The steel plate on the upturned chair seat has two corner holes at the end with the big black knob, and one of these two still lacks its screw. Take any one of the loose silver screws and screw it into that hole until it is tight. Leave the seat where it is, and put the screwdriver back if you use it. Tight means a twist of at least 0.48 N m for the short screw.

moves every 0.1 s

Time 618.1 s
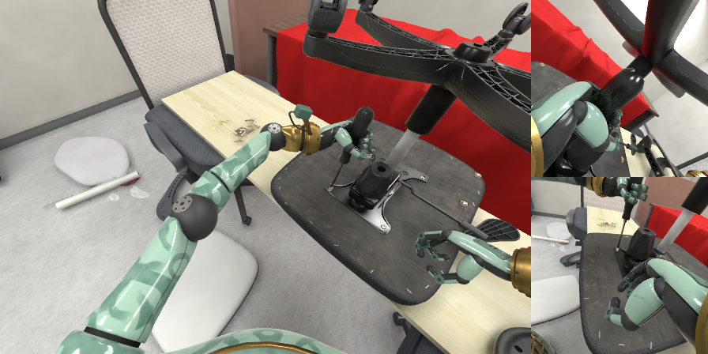C551 R570601281449586492485501599005t515527590i515552592m505536562e599595217 L554572326580500441441490420000t492473596i516474572m504473573e472577289

L499500497
hold
Lm501499500
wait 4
L497500497
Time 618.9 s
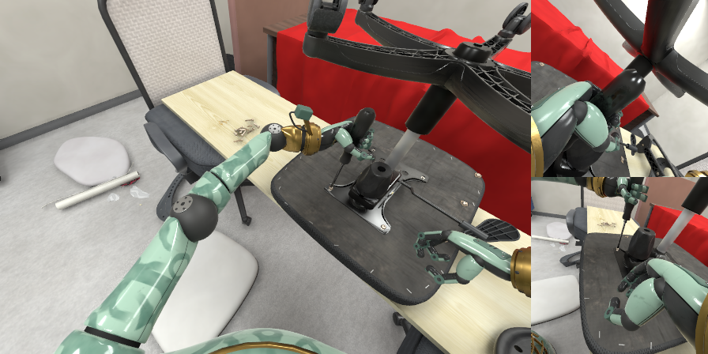C551 R570601281449586492485501599005t515527590i515552592m505536562e599595217 L555572326580500441441490420000t492473596i516474572m505472571e473577289

hold
hold
L498500497
hold
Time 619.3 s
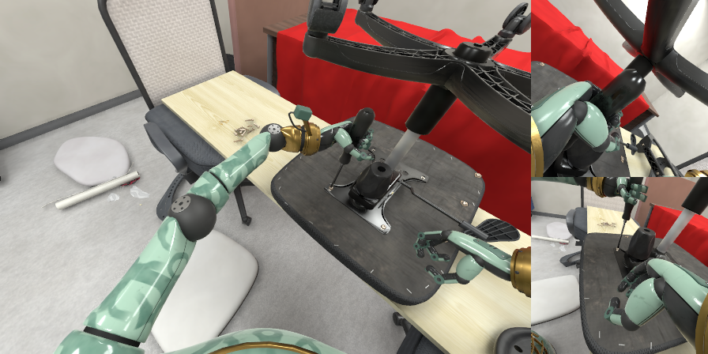C551 R570601281449586492485501599005t515527590i515552592m505536562e599595217 L554572326580500441441490420000t492473596i516474572m505472571e472577289

hold
L499499499500494500500
L501499502500486500500
L502498504500477500500
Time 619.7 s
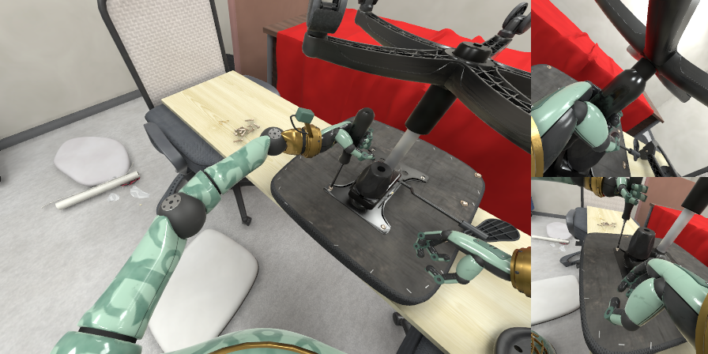C551 R570601281449586492485501599005t515527590i515552592m505536562e599595217 L555572327586500449449490414000t492473596i516474572m505472571e466578291

L504497506500469500500
L504497507500464499500e500449495
L501498510500461499500e522444485
L498501514500458500500
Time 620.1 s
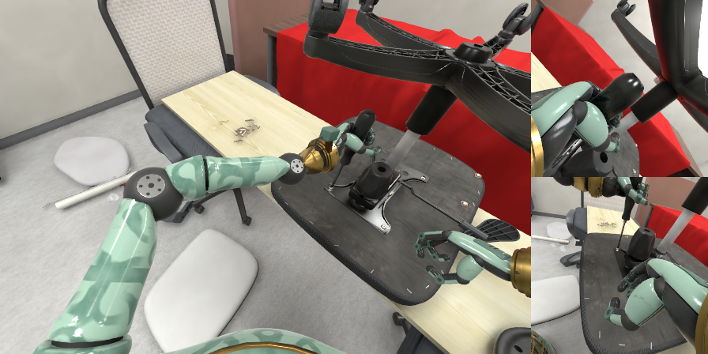C551 R570601281449586492485501599005t515527590i515552592m505536562e599595217 L558572332600500498498489401000t492473596i516474572m505472571e465559289

L496500515501458500500
L495500512501462501500e542500483
L496500507500470501500e531515491
L497501503499481500500e521516495
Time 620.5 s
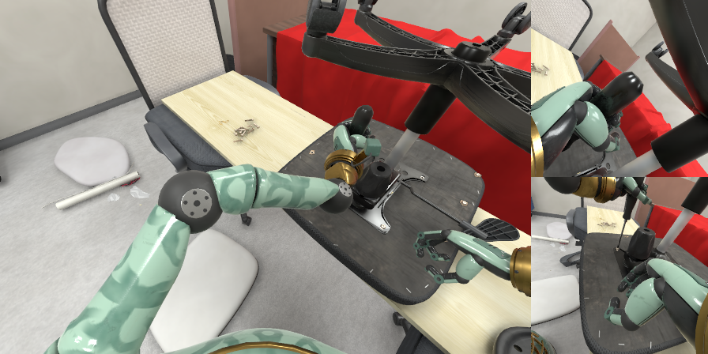C551 R570601281449586492485501599005t515527590i515552592m505536562e599595217 L555572340586500551551491414000t492473596i516474572m505472571e480556282

L498501500499491500500
hold
hold
hold
L499500499
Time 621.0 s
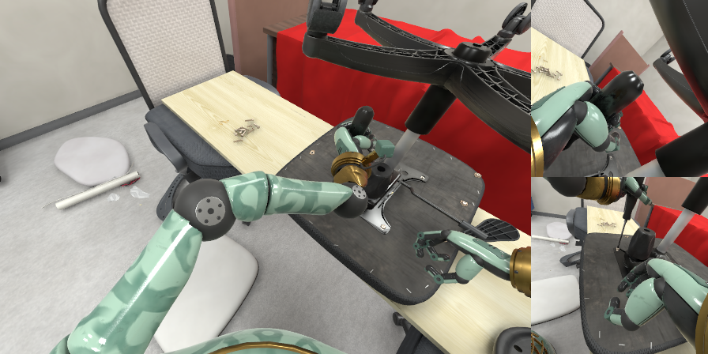C551 R570601281449586492485501599005t515527590i515552592m505536562e599595217 L555572340582500558557490419000t492473596i516474572m505472571e483557281

L499500500
L499500500
hold
hold
Li500499494m500499493
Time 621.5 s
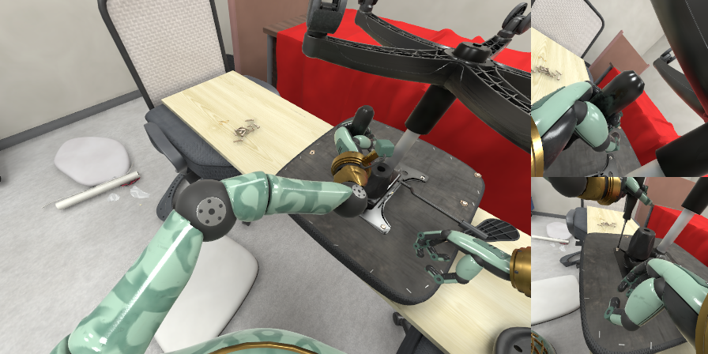C551 R570601281449586492485501599005t515527590i515552592m505536562e599595217 L555572341582500557557490419000t492473596i516474572m505472571e483558281

Li500500493m500501490
Li500499494m499501491
Li500498494m499499491
Li500498495m499499491
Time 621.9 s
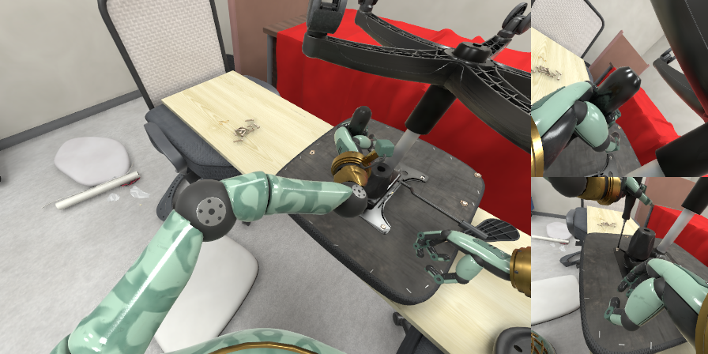C551 R570601281449586492485501599005t515527590i515552592m505536562e599595217 L555572341582500557557490419000t492473596i516472563m504472561e483558281

Li499498495m499499492
Li499498495m500498492
Li499497495
hold
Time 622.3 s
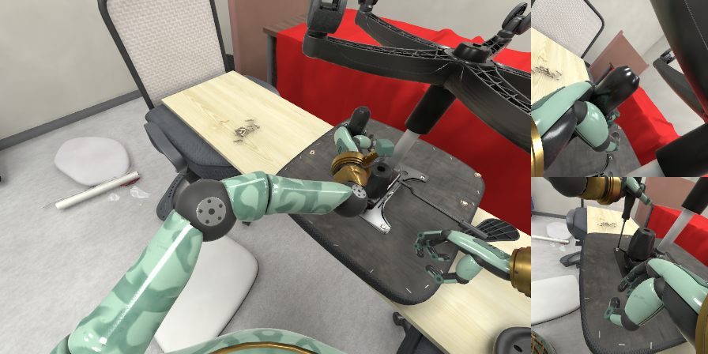C551 R570601281449586492485501599005t515527590i515552592m505536562e599595217 L555572341582501557557490419000t492473596i515471561m504472559e483558281

Li500498496
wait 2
L500500497501507499500
L501500495501515499500
L501501493500523500500e474500513
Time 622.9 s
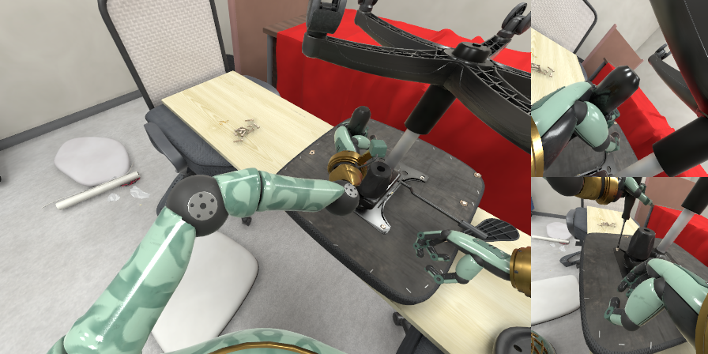C551 R570601281449586492485501599005t515527590i515552592m505536562e599595217 L556572340588500548548491413000t492473596i516471561m504472559e479557283

L502501490499529500500
L501501488499533499500
L500501488500534499500
L499501488500533500500
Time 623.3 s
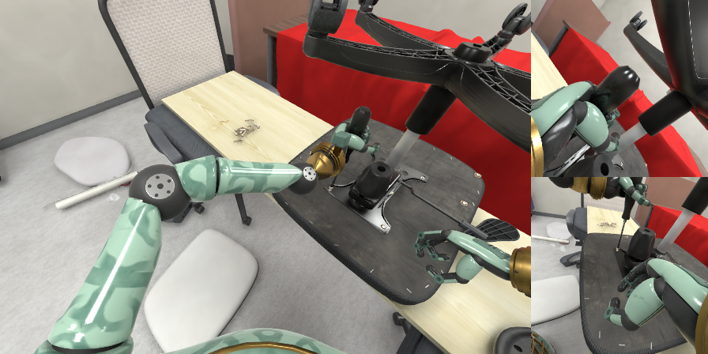C551 R570601281449586492485501599005t515527590i515552592m505536562e599595217 L557572335600500509509490401000t492473596i516471561m504472559e465560289

L498501488500533500500
L495501489500533500500
L493501492500531500500
L493501493500526499500
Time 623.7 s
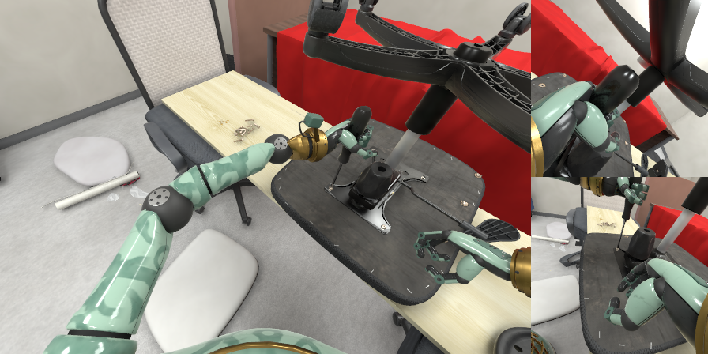C551 R571601281449586492485501599005t515527590i515552592m505536562e599595217 L556572328590502456456490411000t492473596i516471561m504472559e464576291

L494501493500519498500
L496501494500510498500
hold
hold
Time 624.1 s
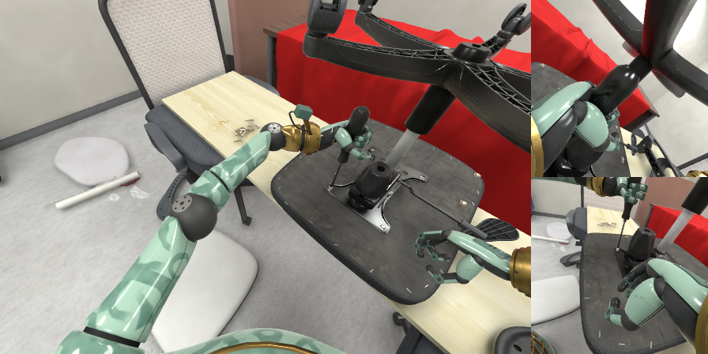C551 R570601281449586492485501599005t515527590i515552592m505536562e599595217 L554572326581501441441490420000t492473596i516471561m504472559e472576290

hold
Li500502505m500502506
Li500502506m500499510
Li500501506m500497512
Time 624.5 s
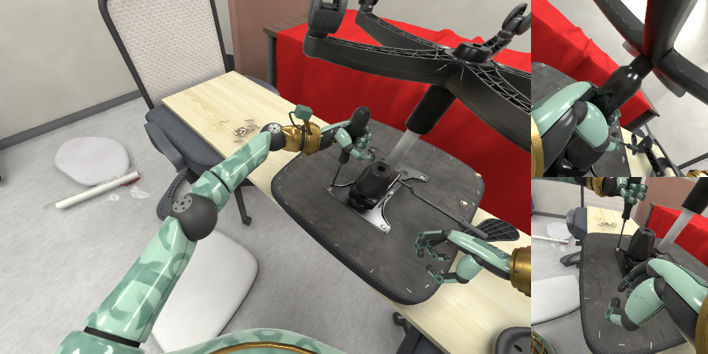C551 R570601281449586492485501599005t515527590i515552592m505536562e599595217 L554573326581501441441490420000t492473596i516473566m504473565e472576289

L499500498499500499500i500500507m500495513
Li500500506m500501507
Li500501505m500503501
Li500501501m500503497
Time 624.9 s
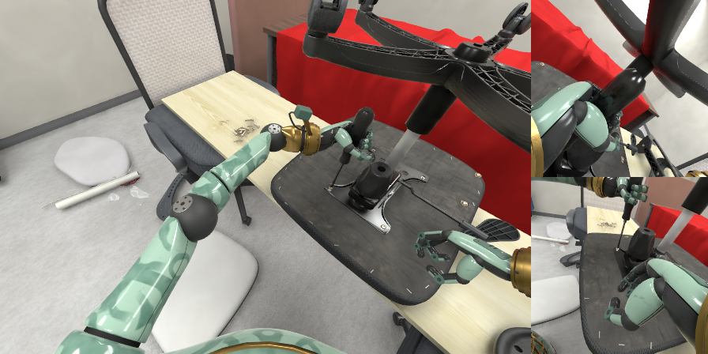C551 R570601281449586492485501599005t515527590i515552592m505536562e599595217 L554572326581500441441490420000t492473596i516473573m504473574e472577289

Lm500501497
hold
Lm500499499
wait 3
L500499500500492500500
L502499502500484500500
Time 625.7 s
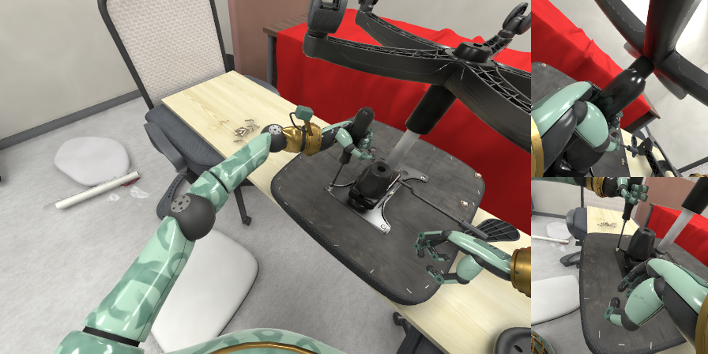C551 R570601281449586492485501599005t515527590i515552592m505536562e599595217 L555572327583500445445490417000t492473596i516474572m504472571e469577290

L502499505500475500500i501500500
L504498506500468500500
L503497507500464499500e504446493
L500498511500461499500e526446484
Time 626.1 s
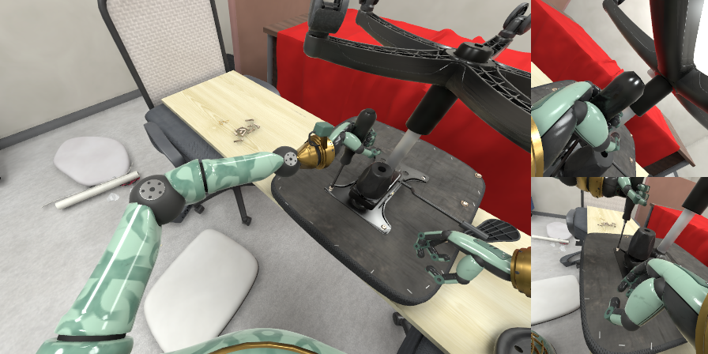C551 R570601281449586492485501599005t515527590i515552592m505536562e599595217 L558572330598500479479490403000t492473596i516474572m504472571e463564290

L497500514501458500500e541462478
L496500514501457501500e546485479
L495500511500463501500e539506486
L496501506499473501500e529516492
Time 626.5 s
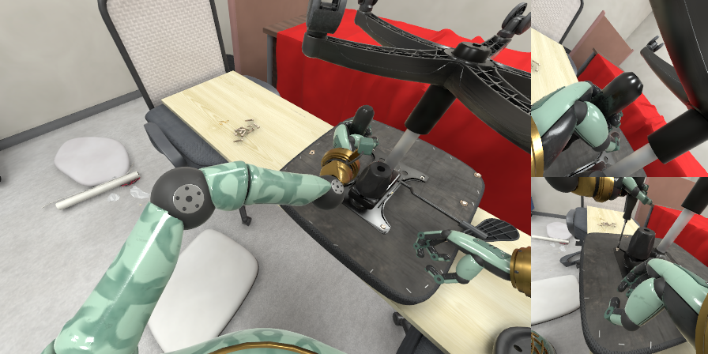C551 R570601281449586492485501599005t515527590i515552592m505536562e599595217 L556572339590500544544491411000t492473596i517474572m504472571e478555283

L497501503499483500500e520516495
hold
hold
hold
Li500499494m500500492
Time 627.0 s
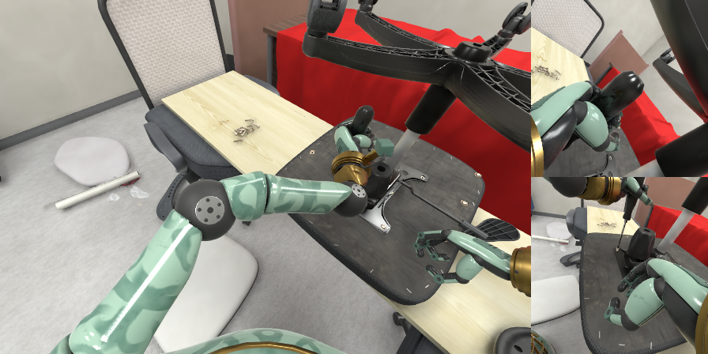C551 R570601281449586492485501599005t515527590i515552592m505536562e599595217 L555572341582500557557490418000t492473596i517474572m504472571e482558282

Lm500501490
Li499499494m500500491
Li500499494m500499491
Li499499494m500499491
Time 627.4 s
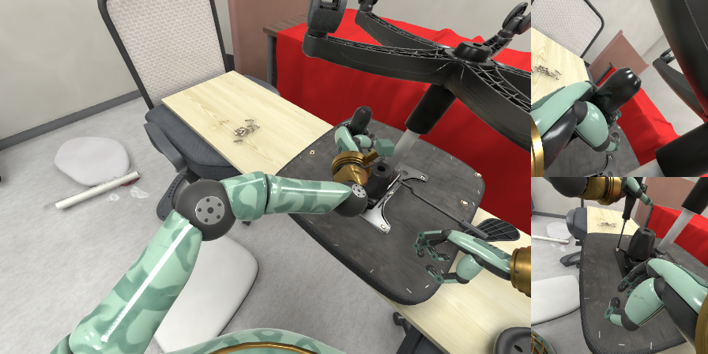C551 R570601281449586492485501599005t515527590i515552592m505536562e599595217 L555572341582500557557490418000t492473596i516473566m504473563e482558282

Li499498494m501499491
Li499498494m501498492
Li500498495
hold
hold
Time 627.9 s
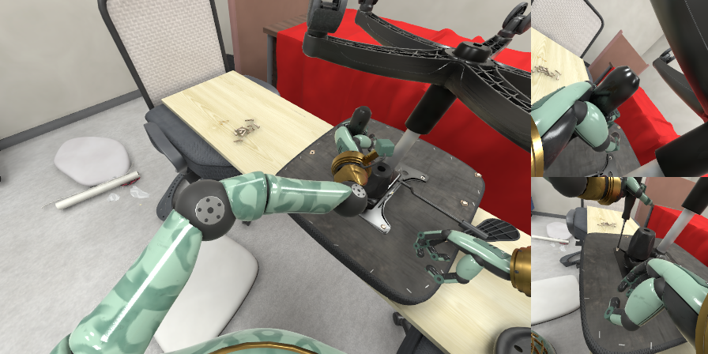C551 R570601281449586492485501599005t515527590i515552592m505536562e599595217 L555572341582500557557490418000t492473596i516472561m505473559e482558282

L500500497500506500500
L501500495500514500500
L501501492500523499500
L501501490500530499500
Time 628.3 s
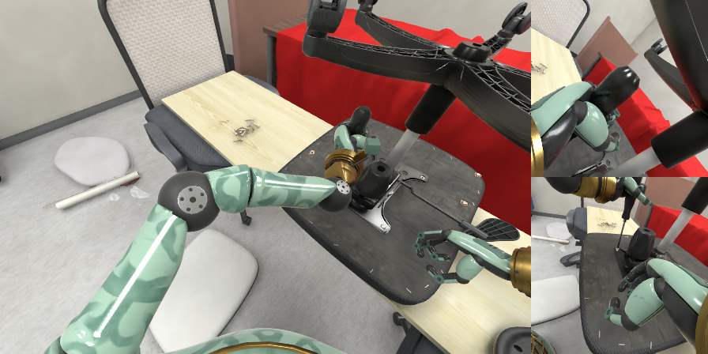C551 R570601281449586492485501599005t515527590i515552592m505536562e599595217 L556572339592500540539491409000t492473596i516472561m505473559e475557285

L501501488500533499500
L501501487500533499500
L500501488500533500500
L498501488500534500500
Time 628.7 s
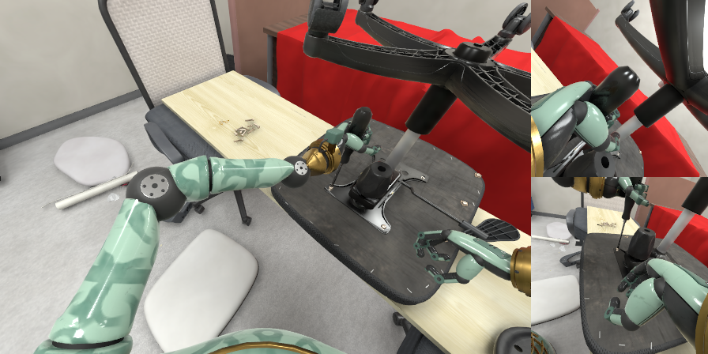C551 R570601281449586492485501599005t515527590i515552592m505536562e599595217 L558572332600501491491491401000t492473596i516472561m505473559e463563290

L495501490499533500500
L493501492499531500500
L493501492500526499500
L495501492500519498500
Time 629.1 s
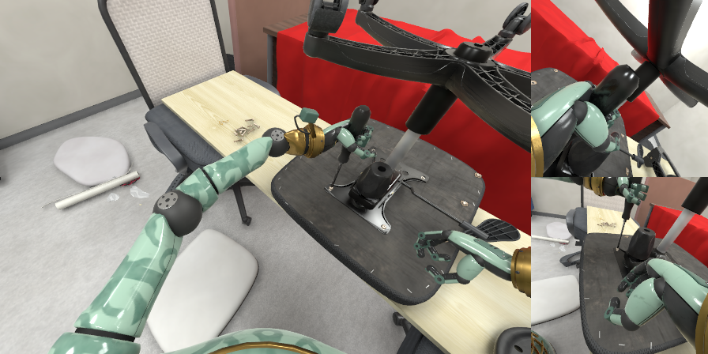C551 R571601281449586492485501599005t515527590i515552592m505536562e599595217 L555572327585502448449490415000t492473596i516472561m505473559e468577291

L497501494499510498500
hold
hold
hold
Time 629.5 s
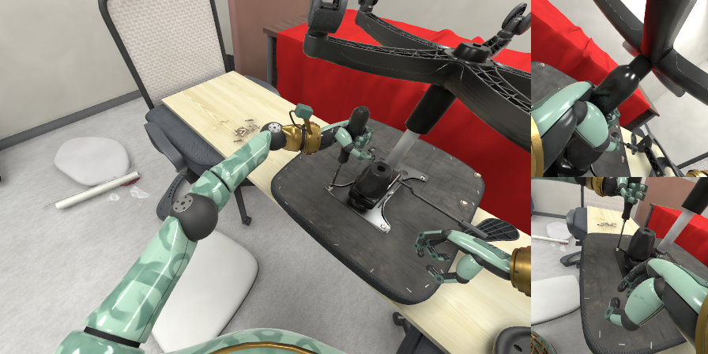C551 R570601281449586492485501599005t515527590i515552592m505536562e599595217 L554572326580501441441490420000t492473596i516472561m505473559e473576289

Li500502505m500502506
Li500502506m500499510
Li500501506m500497512
Li500500507m500496513
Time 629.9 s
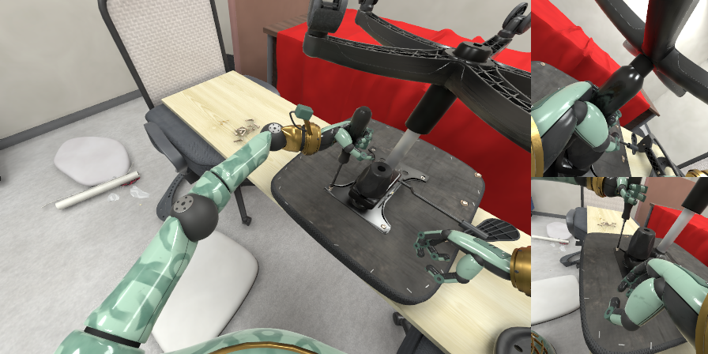C551 R570601281449586492485501599005t515527590i515552592m505536562e599595217 L555573326580501441441490420000t492473596i516474567m505473567e473576289

L498499498500500499500i500501506m500500507
Li500501504m500501501
Li500500501m499502497
Li500500499m499501497
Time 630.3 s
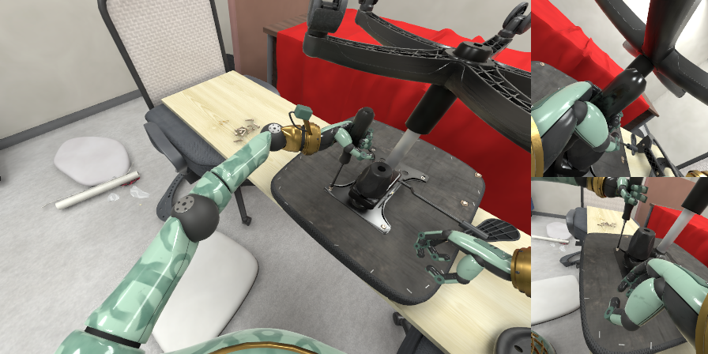C551 R570601281449586492485501599005t515527590i515552592m505536562e599595217 L554572326580500441441490420000t492473596i516474572m505472573e473576289

hold
L498499497m500500499
hold
hold
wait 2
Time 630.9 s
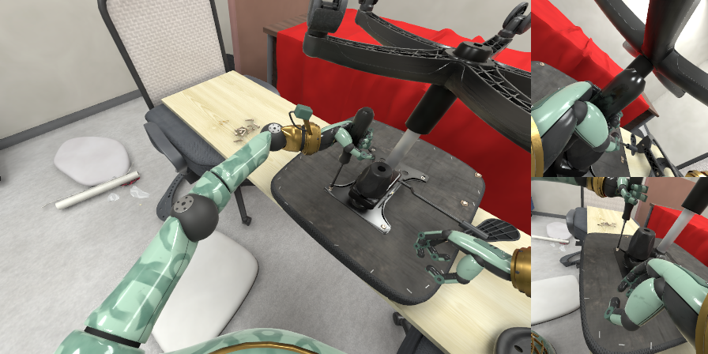C551 R570601281449586492485501599005t515527590i515552592m505536562e599595217 L554572326580500441441490420000t492473596i516474572m505473571e473576289

L500500500500492500500
L502499502500484500500
L502499504500475500500
L504498506500468500500
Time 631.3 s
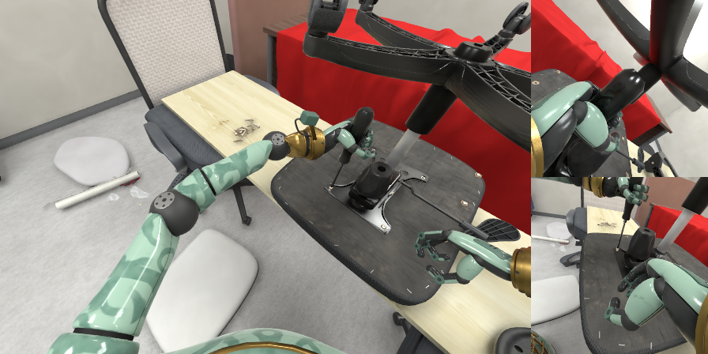C551 R570601281449586492485501599005t515527590i515552592m505536562e599595217 L556572329592501461461490409000t492473596i516474572m505473571e463576291

L504497507500464499500e504447493
L501498511501461499500e526446484
L497500514501458500500e540461478
L495500514501457500500e545484478
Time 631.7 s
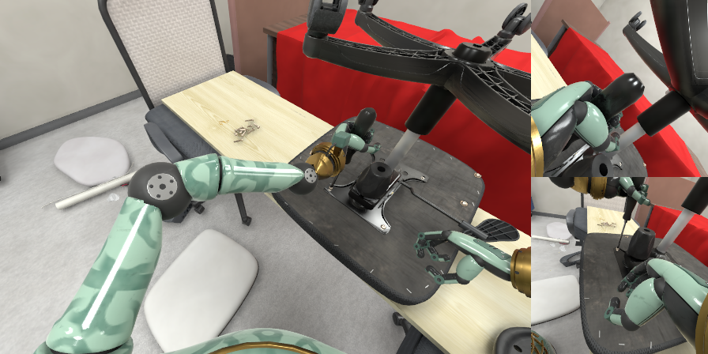C551 R570601281449586492485501599005t515527590i515552592m505536562e599595217 L558572334600499509509490401000t492473596i516474572m505473571e470555286

L495500510500463501500e538506486
L496501506499472501500e529517492
L497501503499483500500e520515495
L498501500
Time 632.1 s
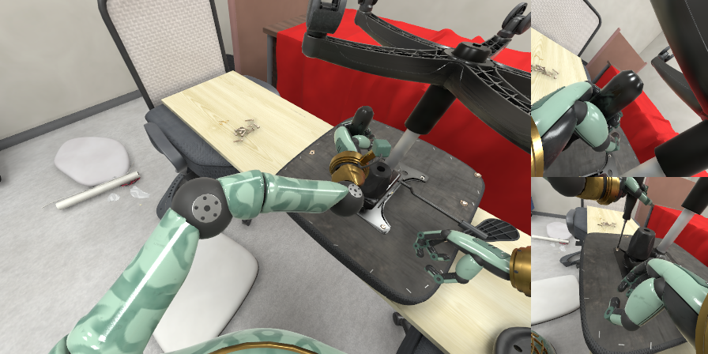C551 R570601281449586492485501599005t515527590i515552592m505536562e599595217 L555572341584500555555491417000t492473596i516474572m505473571e482558282

hold
hold
L499499499500499500500i500499498m500499498
Li500499494m500501491
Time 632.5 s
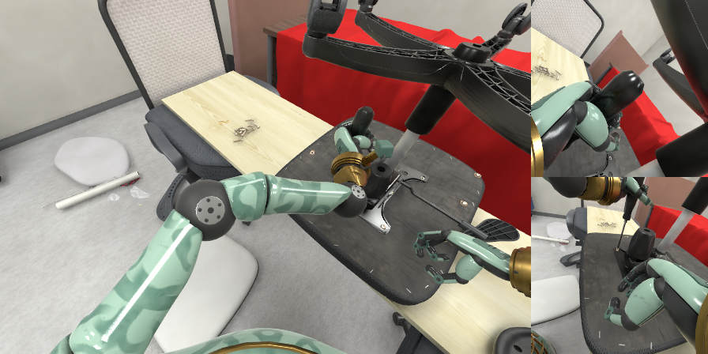C551 R570601281449586492485501599005t515527590i515552592m505536562e599595217 L555572341582500558557490419000t492473596i516474571m505472571e483559282

L499500499i500499494m500501491
Li500499494m500501489
Li500499494m500500489
Li500499494m500500490
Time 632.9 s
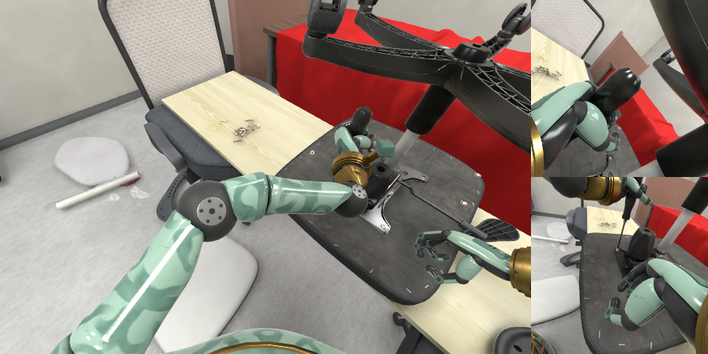C551 R570601281449586492485501599005t515527590i515552592m505536562e599595217 L555572341582500558558491419000t492473596i516473565m505474561e483559282

Li501498494m500499491
Li501498495m500498493
hold
hold
L500500497500507499500
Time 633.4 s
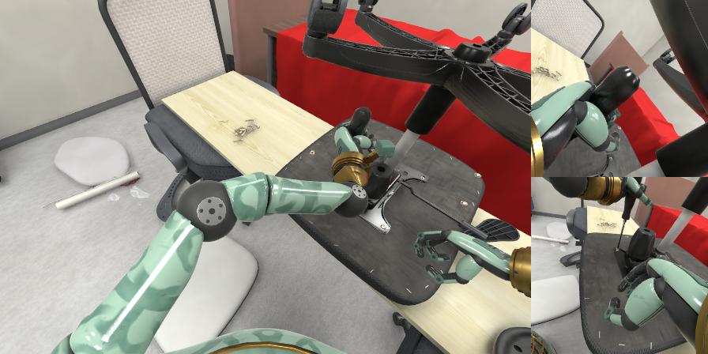C551 R570601281449586492485501599005t515527590i515552592m505536562e599595217 L555572341582501558558491419000t492473596i517473562m505474558e483559282

L501500494500515499500
L501501492500523499500
L502501490500530499500
L501501489500533499500
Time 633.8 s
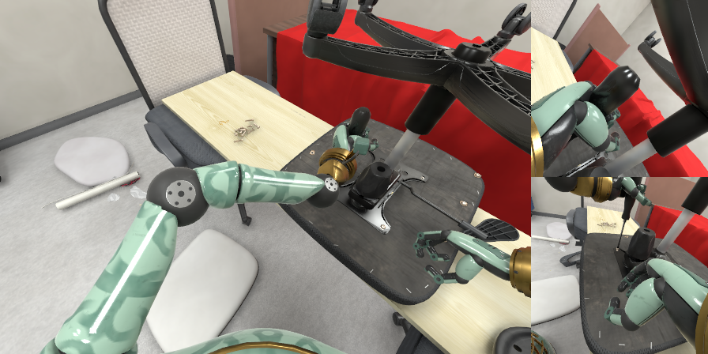C551 R570601281449586492485501599005t515527590i515552592m505536562e599595217 L557572337596500528528491404000t492473596i517472562m505474558e472557286

L501501488499533499500
L500501487499533499500
L498501488500533499500
L495501490500533500500
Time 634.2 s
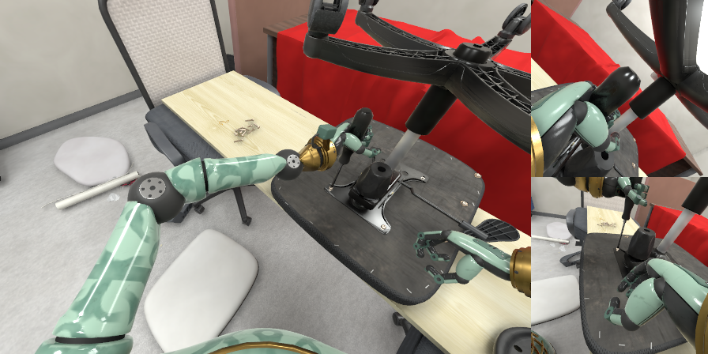C551 R571601281449586492485501599005t515527590i515552592m505536562e599595217 L558572330598501478478490403000t492473596i517472562m505474558e462568291

L493501492500531500500
L493501493499526499500
L495501492499519498500
L497501494500510498500
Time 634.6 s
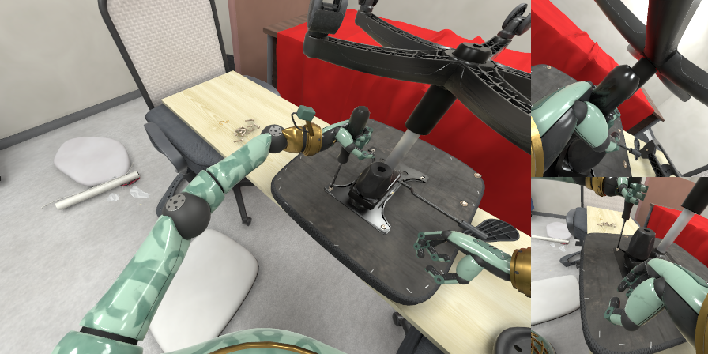C551 R570601281449586492485501599005t515527590i515552592m505536562e599595217 L555572327584501445446489417000t492473596i517472562m505474558e471577290

L498501496
L498501498499501499500
hold
hold
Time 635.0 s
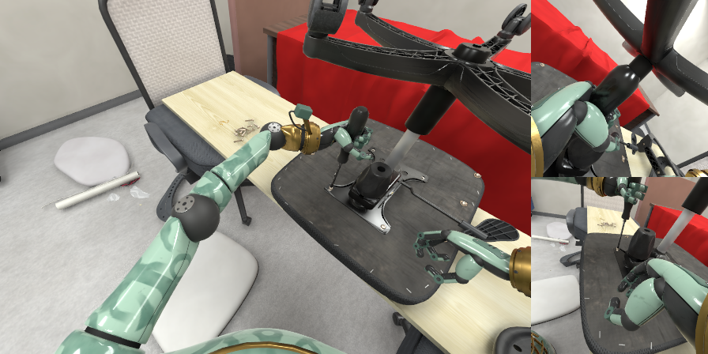C551 R570601281449586492485501599005t515527590i515552592m505536562e599595217 L554572326580501440441490420000t492473596i517472562m505474558e474576289

Li500502505m500502507
Li500501506m500499511
Li500501506m500496513
Li500500507m500496513
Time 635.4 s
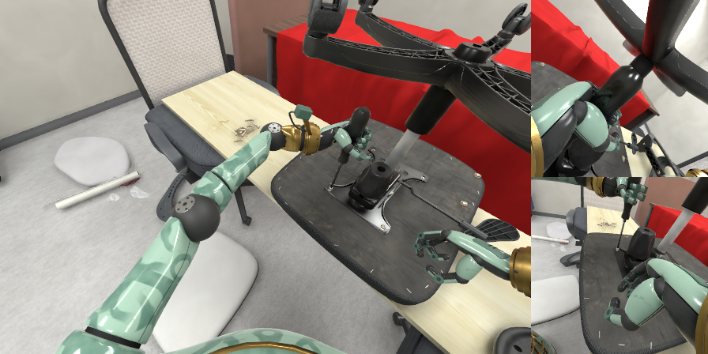C551 R570601281449586492485501599005t515527590i515552592m505536562e599595217 L554573326580501440441490420000t492473596i517474568m505474567e473576289

Li500501506m500501506
Li500501504m500503502
Li499500500m500502498
Lm500500498
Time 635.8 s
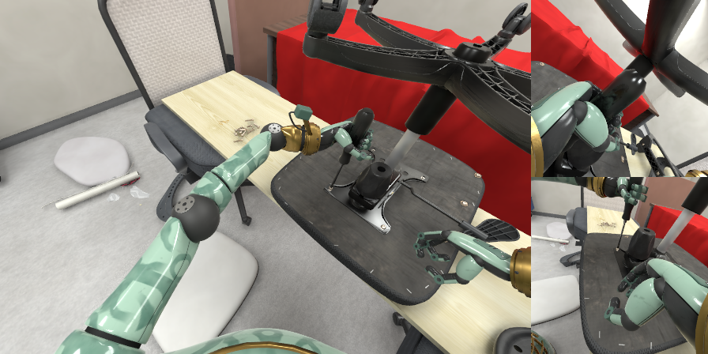C551 R570601281449586492485501599005t515527590i515552592m505536562e599595217 L554573326580500440441490420000t492473596i516474573m505474573e473576289

Lm500499498
Lm500499499
Lm500499499
Lm500499500
Lm500499500
Lm500499500
L499500498500496500500
L501499500500488500500
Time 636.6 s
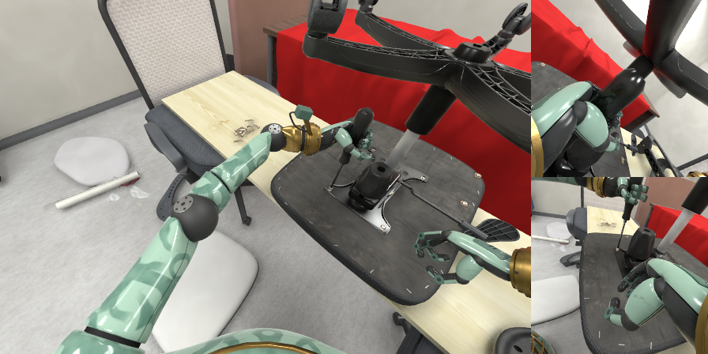C551 R570601281449586492485501599005t515527590i515552592m505536562e599595217 L555573326582500442443490419000t492473596i516474572m505472571e471577289

L502499503500481500500
L503498506500473500500
L504497506500466499500
L502498508500462499500e512445490
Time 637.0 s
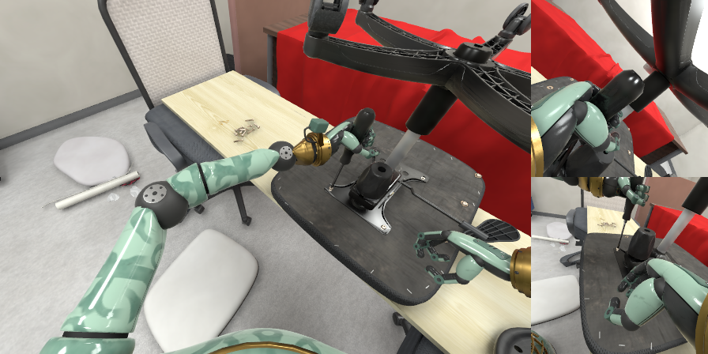C551 R570601281449586492485501599005t515527590i515552592m505536562e599595216 L558572330598500478478490403000t492473596i516474572m505472571e462568291

L499499512500460499500e533453481
L496501515501458500500e544470477
L495499513501459501500e544494482
L496500509500466501500e535512489
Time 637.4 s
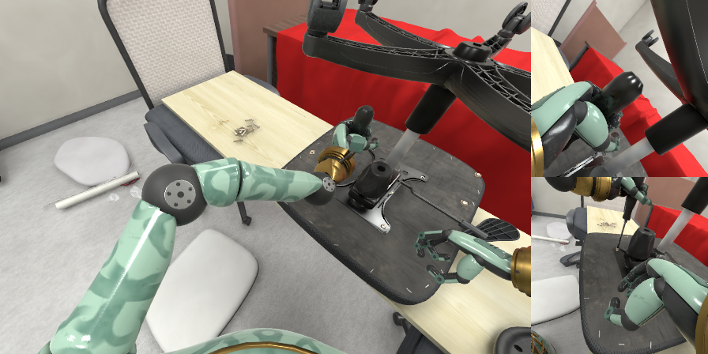C551 R570601281449586492485501599005t515527590i515552592m505536562e599595217 L556571338593499538537491408000t492473596i516474572m505472571e476554284

L496502505499476501500e526517493
L497501502499487500500
hold
hold
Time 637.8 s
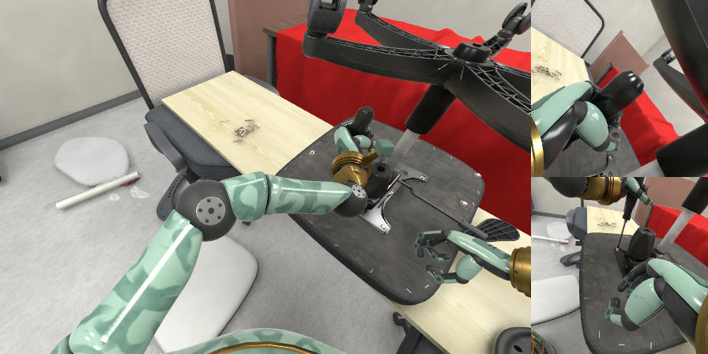C551 R570601281449586492485501599005t515527590i515552592m505536562e599595217 L555572341582500558557490419000t492473596i516474572m505472571e483558282

Li500499494m500499492
Lm500503488
Li500499494m499503487
Li500499494m499502487
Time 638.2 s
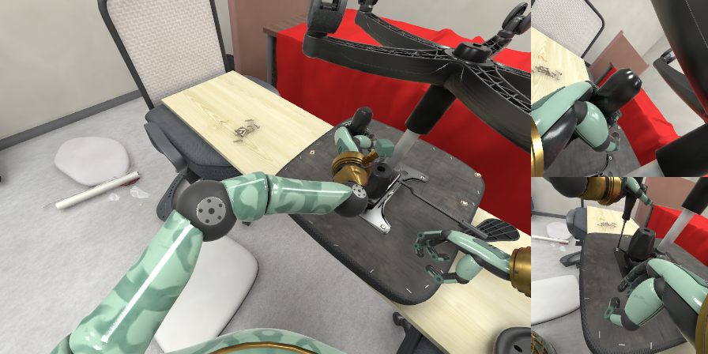C551 R570601281449586492485501599005t515527590i515552592m505536562e599595217 L555572341582500558557490419000t492473596i516473567m505474563e483559282

Li501499493m499500488
Li501499493
Li501499493
hold
hold
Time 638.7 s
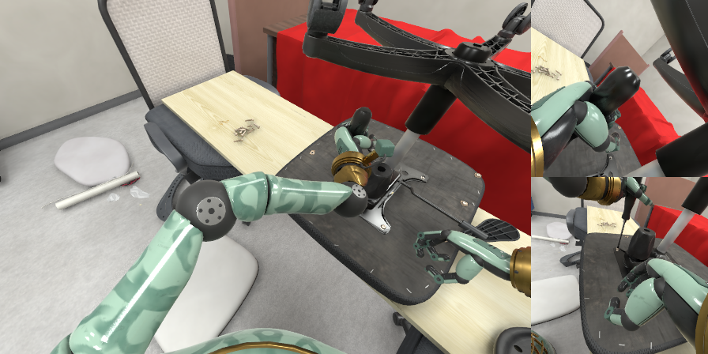C551 R570601281449586492485501599005t515527590i515552592m505536562e599595217 L555572341582501557557490419000t492473596i517473563m504476557e483558282

L500500497500507499500
L501500495500515499500
L501500492500523499500
L502501490500529499500
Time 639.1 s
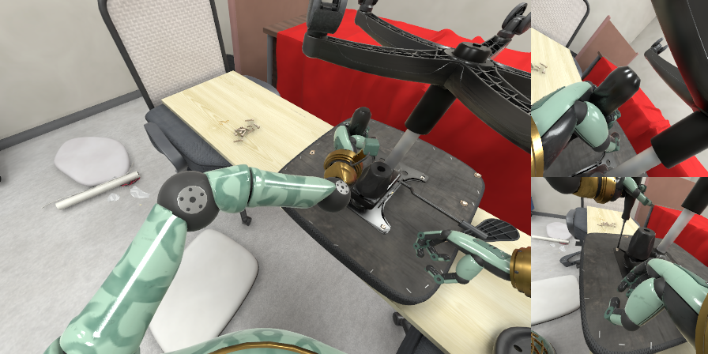C551 R570601281449586492485501599005t515527590i515552592m505536562e599595217 L556572339590500544544490411000t492473596i517473563m504476557e476557285

L502501488500532499500
L501501487500533499500
L499501488500534499500
L498501488500533500500
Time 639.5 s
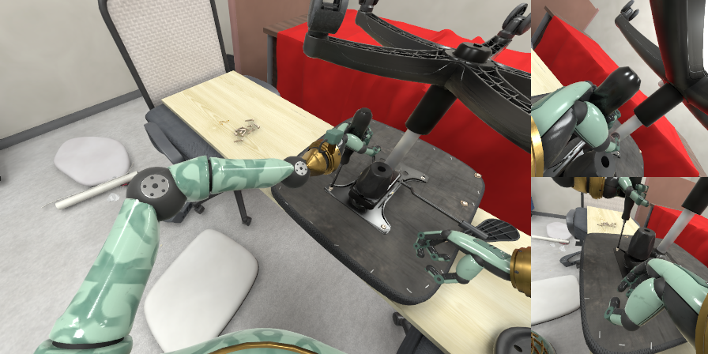C551 R570601281449586492485501599005t515527590i515552592m505536562e599595217 L558572332600500490490491401000t492473596i517473563m504476556e463564290

L495501490500532500500
L494501492499531499500
L493501493499526499500
L495501492499519498500
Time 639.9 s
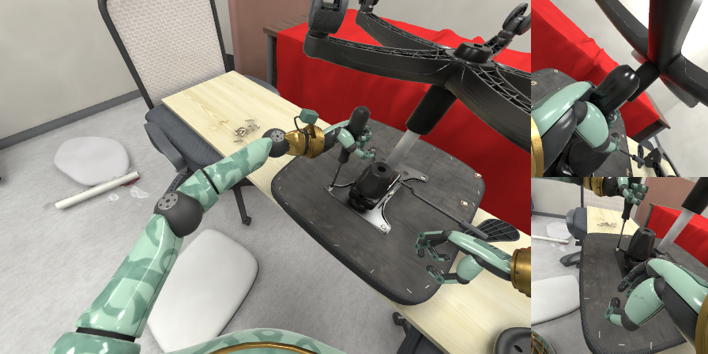C551 R571601281449586492485501599005t515527590i515552592m505536562e599595217 L555572327586502448449490415000t492473596i517473563m504476556e468577291

L497501494499510498500
L498501496
hold
hold
